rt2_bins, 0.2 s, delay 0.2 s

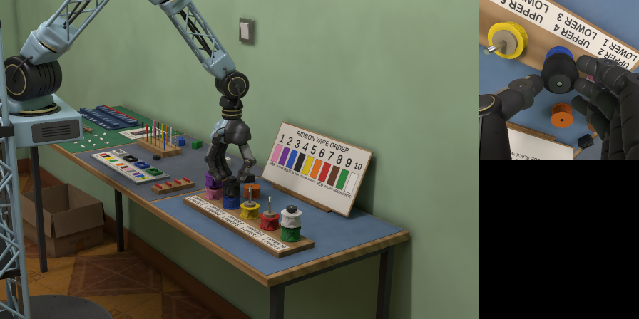R 555 -352 123, 0 -1 -100, -51 86 -1, 39, tips 0 -32 176, 30 29 178, 0 30 178, -30 29 178. Base. Camera -384 -2140 821, 45 84 -31, 88 -47 1

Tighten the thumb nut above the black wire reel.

0 128 127 128 128 128 149 190 128 128 128 128 128 128 128 128 128 128 128 128 128 128 128
